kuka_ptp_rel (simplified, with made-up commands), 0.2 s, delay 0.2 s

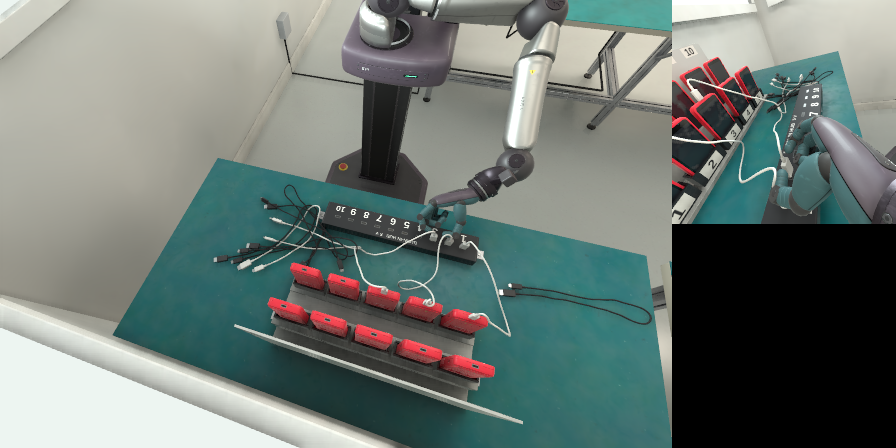R joints -96 97 -65 89 24 45 164, 509 240 62, 80 -6 -59, -7 -100 0, 13, tips 16 27 106, 18 67 108, 6 43 74, -10 41 65, -21 40 59. Torso joints 747. Base. Camera 865 135 754, -42 -18 -89, -29 96 -6

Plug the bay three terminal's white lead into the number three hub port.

GRIP(5.1)
SET_thumb({thumb_x -0.2, thumb_y 2.5, thumb_z 0.0})
SET_index({index_x 0.0, index_y -2.4, index_z 0.1})
SET_little({little_x -0.4, little_y -1.1, little_z 0.8})
